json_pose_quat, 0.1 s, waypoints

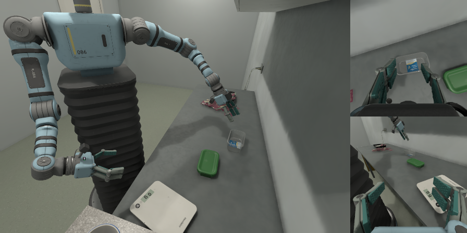R 369 -9 162, -3 94 -34, 100 3 0, 108. L 320 631 192, 49 37 -79, 48 -87 -11, 60. Camera 887 -21 656, -77 39 -51, 44 90 2
{"right": {"position": [0.369, -0.009, 0.162], "rotation": [0.411, -0.569, -0.590, -0.399], "gripper": 0.108}, "left": {"position": [0.320, 0.631, 0.192], "rotation": [0.130, -0.920, -0.219, -0.298], "gripper": 0.060}}

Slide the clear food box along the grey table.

{"right": {"position": [0.368, -0.008, 0.162]}, "left": {"position": [0.320, 0.632, 0.191], "rotation": [0.134, -0.921, -0.217, -0.296]}}
